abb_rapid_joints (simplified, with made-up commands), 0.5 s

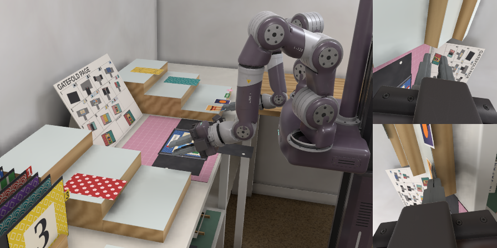R joints 46 19 75 106 -44 -88 76, 375 -297 50, 96 -1 -29, -29 1 -96, 0. L joints 23 4 52 123 -23 -63 91, 449 267 130, 90 0 -43, 43 0 90, 17. Torso joints 705. Base. Camera 161 1339 713, 21 -89 -41, -97 -24 2
T_ROB_R: MoveAbsJ [46.5,19.0,74.9,106.4,-43.6,-87.8,75.7], v10, fine, tool0;
T_ROB_R: g_MoveTo 0.0;
T_ROB_L: MoveAbsJ [22.8,3.6,52.1,122.8,-23.0,-63.4,90.5], v10, fine, tool0;
T_ROB_L: g_MoveTo 17.3;
Set_torso [704.8];
Set_base [0.0,0.0,0.0];

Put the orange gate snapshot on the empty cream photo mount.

T_ROB_R: MoveAbsJ [45.1,16.7,73.4,108.8,-42.3,-87.1,77.0], v30, fine, tool0;
T_ROB_R: g_MoveTo 0.3;
Set_base [-0.1,0.1,0.0];
